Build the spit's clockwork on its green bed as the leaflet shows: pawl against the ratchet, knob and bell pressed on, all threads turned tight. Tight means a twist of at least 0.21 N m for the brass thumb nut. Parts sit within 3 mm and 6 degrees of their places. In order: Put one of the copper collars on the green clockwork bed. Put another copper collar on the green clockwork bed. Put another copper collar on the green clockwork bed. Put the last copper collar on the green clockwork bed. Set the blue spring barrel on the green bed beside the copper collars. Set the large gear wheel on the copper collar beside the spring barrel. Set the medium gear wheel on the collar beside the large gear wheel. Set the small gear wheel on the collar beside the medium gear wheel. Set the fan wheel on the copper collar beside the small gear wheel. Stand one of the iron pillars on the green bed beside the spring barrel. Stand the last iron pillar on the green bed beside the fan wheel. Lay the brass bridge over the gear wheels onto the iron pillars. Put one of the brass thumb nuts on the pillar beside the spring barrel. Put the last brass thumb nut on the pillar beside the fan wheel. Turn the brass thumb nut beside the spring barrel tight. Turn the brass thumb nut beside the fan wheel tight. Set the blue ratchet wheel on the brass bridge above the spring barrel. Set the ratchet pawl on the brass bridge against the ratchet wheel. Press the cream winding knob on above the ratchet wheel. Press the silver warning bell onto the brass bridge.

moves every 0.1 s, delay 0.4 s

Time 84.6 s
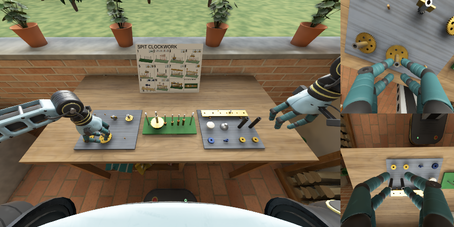C552 R602586307500600500400500501029t519478631i519522631m481522631r481478631e625536234 L420620311500600500593500538012t519514631i519486631m481485631r481514631e373549252 E500552

Lm500505500r500495500
Lt500493498i500508497m500504498r500495498
Lt500489497i500513495m500509495r500491495
Lt500487495i500517492m500513492r500487492
Lt500489495
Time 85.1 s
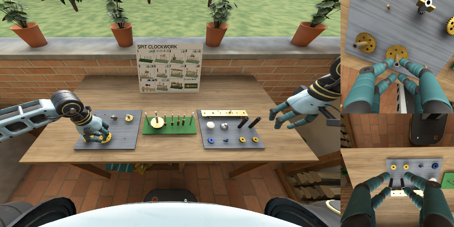C552 R602586307500600500400500501029t519478631i519522631m481522631r481478631e625536234 L420620311500600500593500538009t519511632i519486632m481491631r481508631e373549252 E500552

Lm500512494
Lt500490496
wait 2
L502488499
L506475500
L517464504501499500500
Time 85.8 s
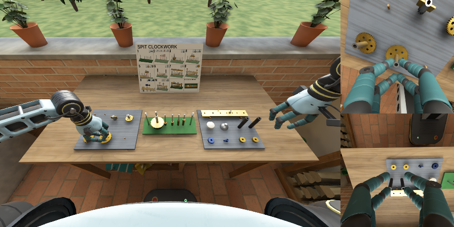C552 R602586307500600500400500501029t519478631i519522631m481522631r481478631e625536234 L420620311500600500593500538006t519509631i519487632m481494630r481506630e373549252 E500552

L531460508e509479525
L546463512500498500500e516474541
L556467515500497500500e523469549
L562472516499497500500e529471553
L565474516500497499500e537471553
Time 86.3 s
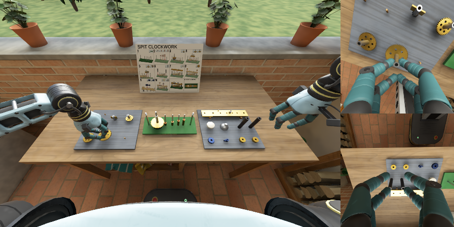C552 R602585307500600500400500501029t519478631i519522631m481522631r481478631e625536234 L423612312500600500592500538006t519509631i519487631m481494630r481505630e374548253 E500552

L566474516500497499500e541472550
L566474516500496499500e545474546
L566474516e549476542
L566475516501497499500
L566475516501497499500
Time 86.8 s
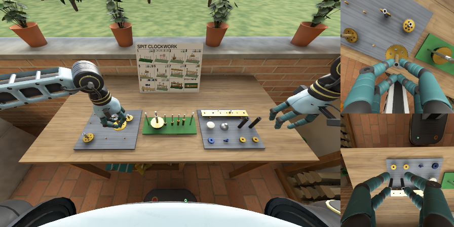C552 R602585306500600500400500501029t519478631i519522631m481522631r481478631e625536234 L446599318499600500591501542006t519509631i519487631m481494630r481505630e383536272 E500552

L565475516501496499500
L563476516
L560480515501497499500
L549494512
L535509508501498499500
